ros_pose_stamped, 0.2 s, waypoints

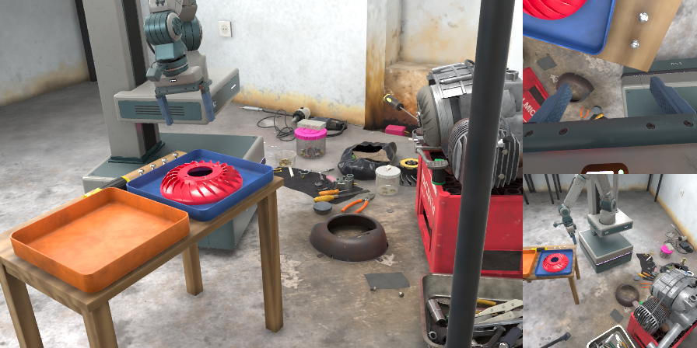R 225 -384 521, 14 8 -99, -99 6 -14, 105. Base. Camera 746 -1589 952, -25 87 -42, 97 25 -6
pose: {position: {x: 0.2247, y: -0.3841, z: 0.5209}, orientation: {x: -0.684, y: 0.725, z: -0.022, w: 0.079}}
gripper: {position: 0.1052}
base: {forward: 0.0000, left: 0.0000, turn_left: 0.000}

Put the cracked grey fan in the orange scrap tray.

pose: {position: {x: 0.3746, y: -0.2710, z: 0.5055}, orientation: {x: -0.500, y: 0.757, z: -0.013, w: 0.420}}
gripper: {position: 0.1053}
base: {forward: 0.0001, left: 0.0000, turn_left: -0.001}
